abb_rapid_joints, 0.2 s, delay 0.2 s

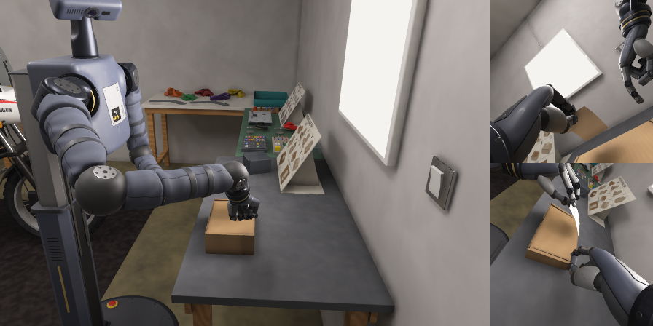R joints 59 53 -75 96 90 -56 -38, 508 -198 938, -3 -8 -100, 29 95 -9, 0, tips 33 78 95, 29 110 121, 5 40 64, -10 37 59, -22 37 55. L joints 2 14 -60 103 -96 -60 96, 463 0 978, 91 -2 -40, -40 2 -92, 0, tips 14 -42 124, 20 -52 126, 3 -52 125, -12 -46 121, -28 -49 109. Torso joints 797. Base. Camera 527 -1066 1487, 0 93 -37, 100 1 2
T_ROB_R: MoveAbsJ [58.8,52.8,-74.5,95.9,90.1,-55.7,-38.4], vmax, fine, tool0;
T_ROB_R: g_MoveTo 0.0;
T_ROB_R: Set_thumb [32.6,77.6,94.6];
T_ROB_R: Set_index [28.7,109.6,121.1];
T_ROB_R: Set_middle [5.4,40.1,64.1];
T_ROB_R: Set_ring [-10.1,37.3,58.9];
T_ROB_R: Set_little [-22.1,37.2,54.8];
T_ROB_L: MoveAbsJ [1.8,14.5,-60.3,103.1,-95.8,-60.2,95.7], vmax, fine, tool0;
T_ROB_L: g_MoveTo 0.0;
T_ROB_L: Set_thumb [14.4,-41.7,123.7];
T_ROB_L: Set_index [19.9,-51.6,125.8];
T_ROB_L: Set_middle [3.2,-51.7,125.3];
T_ROB_L: Set_ring [-12.0,-45.7,120.9];
T_ROB_L: Set_little [-28.0,-49.1,108.7];
Set_torso [797.2];
Set_base [0.0,0.0,0.0];

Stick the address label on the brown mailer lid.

T_ROB_R: MoveAbsJ [58.8,52.7,-74.6,96.0,90.0,-55.7,-38.2], vmax, fine, tool0;
T_ROB_R: Set_thumb [32.7,77.6,94.6];
T_ROB_R: Set_middle [5.4,40.1,64.9];
T_ROB_R: Set_ring [-10.1,37.7,59.3];
T_ROB_R: Set_little [-21.8,36.8,55.3];
T_ROB_L: MoveAbsJ [3.3,8.6,-62.1,96.1,-98.1,-61.5,97.0], vmax, fine, tool0;
T_ROB_L: Set_thumb [16.5,-59.8,116.4];
T_ROB_L: Set_index [20.2,-38.4,120.3];
T_ROB_L: Set_middle [4.2,-44.9,121.6];
T_ROB_L: Set_ring [-11.9,-46.1,120.6];
T_ROB_L: Set_little [-27.9,-49.0,108.7];
